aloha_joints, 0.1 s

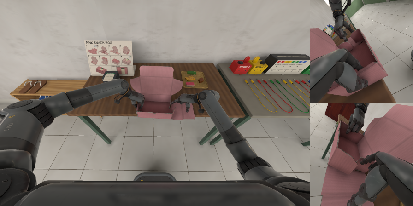R joints 12 30 -14 99 64 -64 -42, 568 -176 831, 10 17 -98, 52 83 20, 71, tips 17 -13 122, 29 106 123, 6 44 75, -13 40 67. L joints 55 52 -68 88 106 -50 -57, 565 105 830, 1 -3 -100, -3 100 -3, 2, tips 16 -28 124, 24 -48 123, 6 -45 60, -14 -43 56. Torso joints 678. Base. Head 0 52. Camera 122 0 1427, 62 0 -78, 0 -100 0
[0.954, 0.902, -1.188, 1.542, 1.842, -0.873, -0.994, 0.02, 0.016, -0.028, 0.124, 0.024, -0.048, 0.123, 0.006, -0.045, 0.060, -0.014, -0.043, 0.056, 0.215, 0.531, -0.236, 1.732, 1.117, -1.123, -0.728, 0.74, 0.017, -0.013, 0.122, 0.029, 0.106, 0.123, 0.006, 0.044, 0.075, -0.013, 0.040, 0.067, 0.678, 0.000, 0.000, 0.000, 0.000, 0.899]

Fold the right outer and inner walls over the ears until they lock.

[0.938, 0.878, -1.189, 1.499, 1.857, -0.880, -1.029, 0.00, 0.018, -0.043, 0.119, 0.023, -0.040, 0.120, 0.006, -0.045, 0.064, -0.013, -0.043, 0.056, 0.178, 0.578, -0.180, 1.740, 1.185, -1.147, -0.780, 0.74, 0.017, -0.014, 0.122, 0.029, 0.106, 0.123, 0.006, 0.044, 0.074, -0.014, 0.040, 0.066, 0.677, 0.000, 0.000, -0.001, -0.001, 0.900]
